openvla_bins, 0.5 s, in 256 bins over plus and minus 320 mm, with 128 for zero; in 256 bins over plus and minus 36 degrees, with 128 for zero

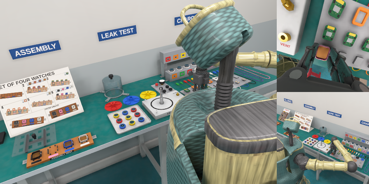R 381 16 1206, 11 86 50, 88 -32 35, 39. Base. Camera 1459, -11 -87 -49

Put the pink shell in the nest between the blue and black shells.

125 123 128 128 131 130 79 128 128 128
